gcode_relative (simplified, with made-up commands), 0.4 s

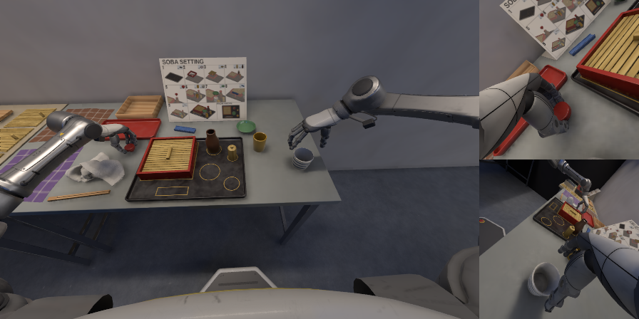R 563 -285 936, 0 1 -100, 9 100 1, 102, tips 9 -8 134, 25 110 135, 7 111 135, -11 111 132. L 684 470 845, 0 0 -100, -94 35 0, 35, tips 14 -24 134, 25 -76 135, 6 -74 135, -11 -70 131. Base. Head -3 50. Camera 132 -4 1387, 64 -3 -77, -5 -100 0

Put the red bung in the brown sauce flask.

T2 G91 G1 X0.1 Y0.3 Z2.0 A0.0 B0.0 C0.0 S20.6
